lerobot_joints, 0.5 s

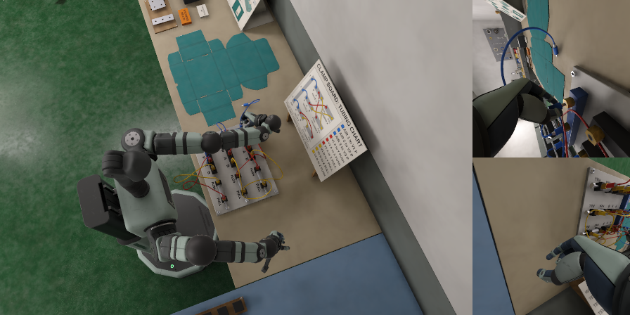R joints 156 16 -19 115 -13 -19 -141, 496 -345 940, 64 -38 -67, -18 78 -60, 13, tips 13 22 105, 13 58 106, 5 36 62, -8 34 56. L joints 94 -23 -42 37 32 -104 40, 523 232 876, -69 0 -73, -4 -100 3, 2, tips 11 -29 105, 13 -51 106, 6 -37 55, -9 -35 49. Torso joints 658. Base. Camera 316 -450 2408, 8 33 -94, 94 -33 -4
{"right_j1.pos": 156.2, "right_j2.pos": 16.1, "right_j3.pos": -18.5, "right_j4.pos": 115.0, "right_j5.pos": -12.9, "right_j6.pos": -18.7, "right_j7.pos": -141.2, "right_grip.pos": 16, "right_thumb_x.pos": 12.7, "right_thumb_y.pos": 21.7, "right_thumb_z.pos": 104.7, "right_index_x.pos": 13.0, "right_index_y.pos": 57.6, "right_index_z.pos": 105.6, "right_middle_x.pos": 5.4, "right_middle_y.pos": 36.3, "right_middle_z.pos": 62.3, "right_ring_x.pos": -8.1, "right_ring_y.pos": 33.6, "right_ring_z.pos": 55.7, "left_j1.pos": 93.5, "left_j2.pos": -23.0, "left_j3.pos": -41.8, "left_j4.pos": 37.0, "left_j5.pos": 31.8, "left_j6.pos": -104.3, "left_j7.pos": 40.4, "left_grip.pos": 3, "left_thumb_x.pos": 10.8, "left_thumb_y.pos": -28.8, "left_thumb_z.pos": 104.5, "left_index_x.pos": 12.9, "left_index_y.pos": -50.7, "left_index_z.pos": 106.0, "left_middle_x.pos": 5.8, "left_middle_y.pos": -36.7, "left_middle_z.pos": 55.3, "left_ring_x.pos": -8.8, "left_ring_y.pos": -35.2, "left_ring_z.pos": 48.9, "t1.pos": 658.3, "forward.pos": 0.0, "left.pos": 0.0, "turn_left.pos": 0.0}

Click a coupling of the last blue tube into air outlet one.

{"right_j1.pos": 156.1, "right_j2.pos": 16.1, "right_j3.pos": -18.5, "right_j4.pos": 114.9, "right_j5.pos": -12.9, "right_j6.pos": -18.8, "right_j7.pos": -141.2, "right_grip.pos": 16, "right_thumb_x.pos": 12.7, "right_thumb_y.pos": 21.9, "right_thumb_z.pos": 104.4, "right_index_x.pos": 12.2, "right_index_y.pos": 57.6, "right_index_z.pos": 106.0, "right_middle_x.pos": 5.4, "right_middle_y.pos": 36.2, "right_middle_z.pos": 61.5, "right_ring_x.pos": -8.1, "right_ring_y.pos": 34.3, "right_ring_z.pos": 56.0, "left_j1.pos": 93.5, "left_j2.pos": -23.0, "left_j3.pos": -41.5, "left_j4.pos": 37.3, "left_j5.pos": 31.9, "left_j6.pos": -104.0, "left_j7.pos": 40.3, "left_grip.pos": 0, "left_thumb_x.pos": 13.7, "left_thumb_y.pos": -41.2, "left_thumb_z.pos": 100.6, "left_index_x.pos": 15.1, "left_index_y.pos": -37.3, "left_index_z.pos": 101.4, "left_middle_x.pos": 5.8, "left_middle_y.pos": -37.8, "left_middle_z.pos": 53.2, "left_ring_x.pos": -8.8, "left_ring_y.pos": -36.2, "left_ring_z.pos": 47.9, "t1.pos": 658.1, "forward.pos": 0.0, "left.pos": -0.1, "turn_left.pos": 0.0}
